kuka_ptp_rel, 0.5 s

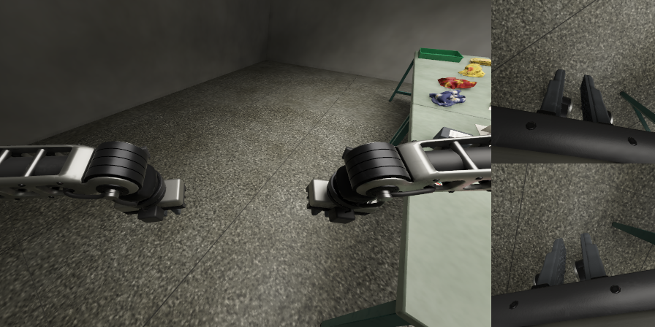R joints 98 55 -109 138 -112 79 -85, 345 -185 161, 27 -4 -96, -14 -99 0, 21. L joints 84 56 -94 138 -115 87 -88, 347 184 162, 27 4 -96, 14 -99 0, 21. Torso joints 449. Base. Head 0 43. Camera 123 1 527, 73 0 -68, 0 -100 0

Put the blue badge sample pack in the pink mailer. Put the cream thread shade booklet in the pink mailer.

R: PTP_REL {A1 -0.02, A2 -0.11, A3 0.03, A4 -0.08, A5 0.02, A6 0.01, A7 0.03}
SET_base({forward 144.0, left -16.0, turn_left -12.25})
